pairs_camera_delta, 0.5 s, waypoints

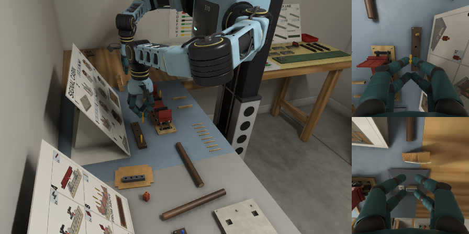R -225 -229 1151, -4 81 58, -37 -55 75, 15, tips 19 -16 131, 19 16 131, -19 15 131, -19 -16 131. L -125 -21 865, -4 84 54, -94 15 -30, 0, tips 19 8 131, 19 -8 132, -19 -4 131, -19 8 131. Base. Camera 588, 4 -82 -58

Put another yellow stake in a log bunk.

R: position x=+0 y=+0 z=+0 grip=+1 index index_x=+0 index_y=+0 index_z=+0 middle middle_x=+0 middle_y=+0 middle_z=+0 ring ring_x=+0 ring_y=+0 ring_z=+0 | L: position x=+77 y=-73 z=+75 rotation rx=+1.9 ry=+0.1 rz=-0.1 grip=-1 thumb thumb_x=+0 thumb_y=-6 thumb_z=-2 index index_x=+0 index_y=+10 index_z=-4 middle middle_x=+0 middle_y=+7 middle_z=-3 ring ring_x=+0 ring_y=-7 ring_z=-3 | base forward=+0 left=+0 turn_left=+0.0
